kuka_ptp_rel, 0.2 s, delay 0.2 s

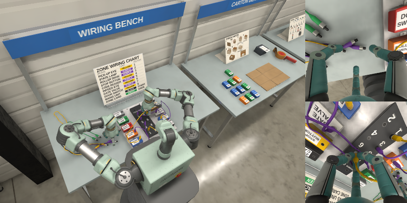R joints 78 42 -73 111 -141 127 96, 466 -200 108, 0 0 -100, -27 96 0, 8, tips 0 -12 146, 9 5 147, -12 7 146. L joints 105 29 -120 119 -110 76 -12, 418 120 65, 0 0 -100, 23 -97 0, 74, tips 0 45 147, 39 -22 146, -39 -22 146. Torso joints 374. Base. Camera -242 334 1332, 49 -40 -77, -54 -84 9

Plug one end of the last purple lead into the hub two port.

R: PTP_REL {A1 -0.04, A2 -0.14, A3 -0.01, A4 -0.01, A5 -0.06, A6 0.01, A7 0.12}
R: GRIP(0.0)
L: PTP_REL {A1 0.03, A2 0.19, A3 -0.08, A4 0.06, A5 -0.03, A6 -0.03, A7 -0.13}
